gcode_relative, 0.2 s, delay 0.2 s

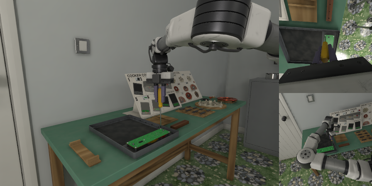R 693 -64 160, -1 0 -100, -99 16 1, 19. Base. Camera 529 595 299, 36 -92 -16, -93 -37 -2

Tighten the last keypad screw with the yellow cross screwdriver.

G91 G1 X-1.8 Y-0.9 Z-0.1 A-0.1 B-0.1 C23.0 S9.3
